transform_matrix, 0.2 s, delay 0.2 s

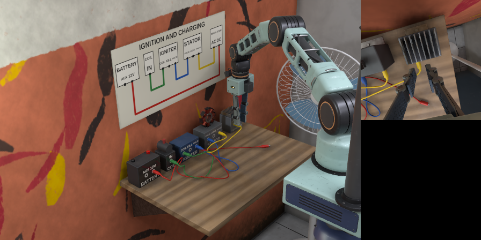R 606 -308 70, 0 0 -100, 0 -100 0, 27. Base. Camera -481 1093 986, 63 -62 -46, -72 -70 -5
matrix: 1.000 0.001 0.000 0.606 0.001 -1.000 -0.002 -0.308 0.000 0.002 -1.000 0.070; gripper: 0.027
base: 0.000 0.000 0.000

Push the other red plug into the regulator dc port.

matrix: 0.937 -0.350 -0.006 0.574 -0.350 -0.937 -0.002 -0.304 -0.005 0.004 -1.000 0.091
